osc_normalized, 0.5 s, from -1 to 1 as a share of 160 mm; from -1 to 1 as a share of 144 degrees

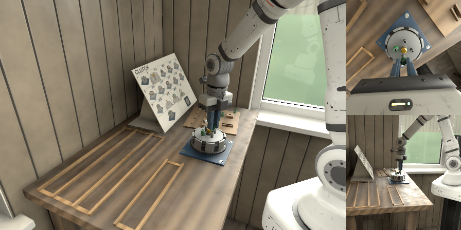R 154 -407 116, 0 0 -100, -99 -17 0, 16. Base. Camera 540 220 507, -31 -84 -44, -94 34 1

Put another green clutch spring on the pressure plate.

[0.000, 0.000, -0.118, 0.000, 0.000, 0.000, 1.00, 0.000, 0.000, 0.000]
